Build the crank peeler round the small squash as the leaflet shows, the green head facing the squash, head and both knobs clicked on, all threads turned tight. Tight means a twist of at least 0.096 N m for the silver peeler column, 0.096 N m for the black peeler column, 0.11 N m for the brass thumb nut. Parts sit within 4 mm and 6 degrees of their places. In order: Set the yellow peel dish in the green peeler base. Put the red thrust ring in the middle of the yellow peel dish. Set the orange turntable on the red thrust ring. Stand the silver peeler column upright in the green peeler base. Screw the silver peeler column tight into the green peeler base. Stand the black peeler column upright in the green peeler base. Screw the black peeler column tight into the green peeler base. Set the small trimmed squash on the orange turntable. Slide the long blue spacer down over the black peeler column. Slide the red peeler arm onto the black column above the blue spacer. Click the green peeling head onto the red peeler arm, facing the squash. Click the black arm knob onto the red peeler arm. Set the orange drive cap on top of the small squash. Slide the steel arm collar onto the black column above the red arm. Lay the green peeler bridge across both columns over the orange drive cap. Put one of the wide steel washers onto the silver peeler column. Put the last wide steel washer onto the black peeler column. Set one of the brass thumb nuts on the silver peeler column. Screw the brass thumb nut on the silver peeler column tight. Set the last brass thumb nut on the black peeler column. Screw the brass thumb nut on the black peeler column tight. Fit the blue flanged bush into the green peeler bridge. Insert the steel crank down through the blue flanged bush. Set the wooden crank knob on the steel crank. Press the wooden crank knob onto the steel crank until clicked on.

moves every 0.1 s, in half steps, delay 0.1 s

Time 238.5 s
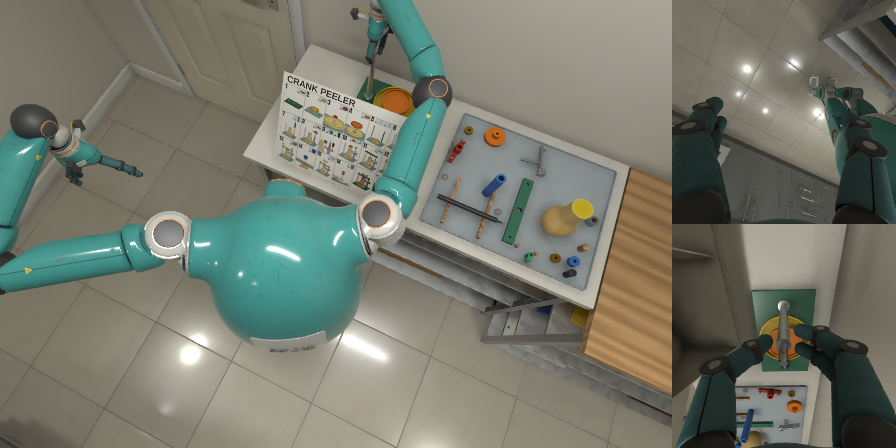C573 R525729455500600500528500596023t500479646i512519647m488519646e553688388 L352715346500600500599500510126t500575645i512426647m488426647e332679278

R500500500502394500500
R500498500502394500500
R500498500500392500500e502496500
R500500500500392500500
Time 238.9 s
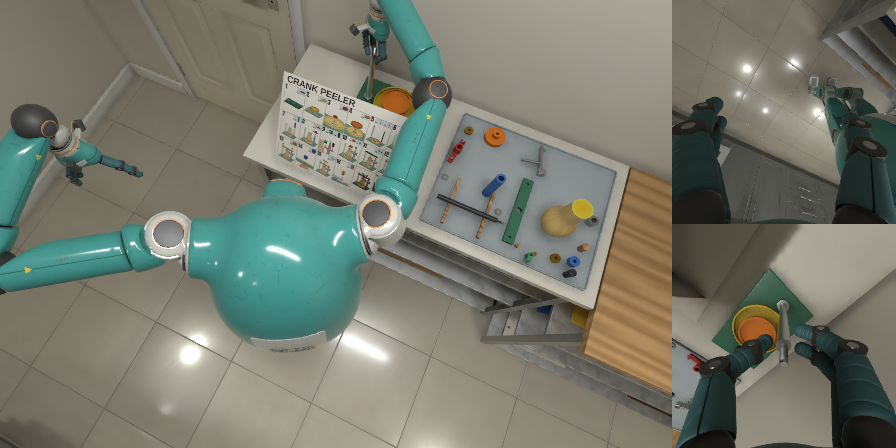C573 R525730455500600501451500587023t500479646i512519647m488519646e553689388 L352716346500600500599500510126t500575645i512426647m488426647e332679278

R500500500502394500500
R500496500502394500500
R500500500500394498500e496496498
R500502500500394498500
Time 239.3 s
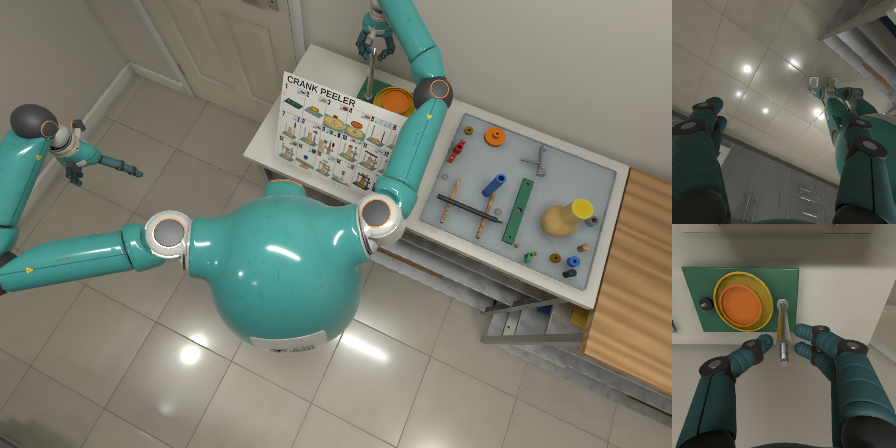C573 R525730455500600501403500525023t500479646i512519647m488519646e554689388 L352716346500600500599500510126t500575645i512426647m488426647e332679278

R500500500502392500500
R500502500500394500500
R500498500502394500500
R500500500502392500500e500496498
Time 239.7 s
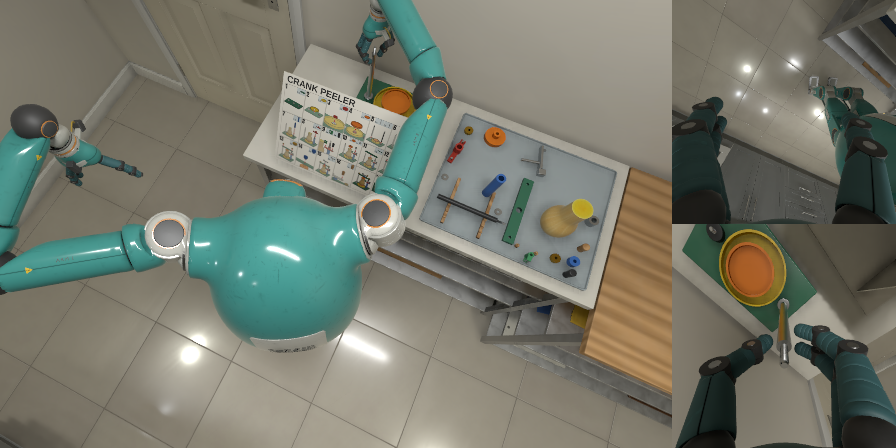C573 R525730455500600500420500440023t500479646i512519647m488519646e554690388 L352716346500600500599500510126t500575645i512426647m488426647e332679278

R502500500500392500500
R500498500500402500500
R498504500500438500500
hold
